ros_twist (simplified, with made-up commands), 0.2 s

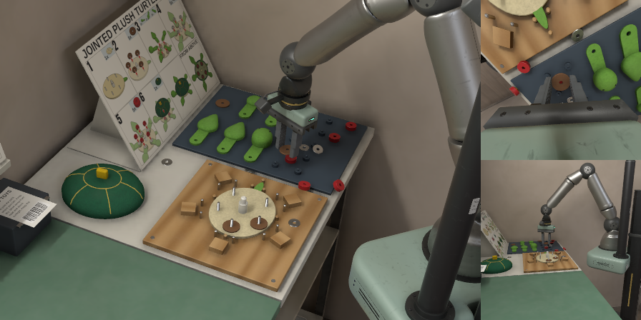R 436 203 53, 0 0 -100, 93 36 0, 32. Base. Camera -821 904 1104, 72 -34 -61, -38 -92 6

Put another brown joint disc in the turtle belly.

twist: {linear: {x: -0.164, y: 0.142, z: 0.027}, angular: {x: 0.00, y: 0.00, z: 0.00}}
gripper: {position: 0.000}
cmd_vel: {linear: {x: 0.000, y: 0.000}, angular: {z: 0.00}}
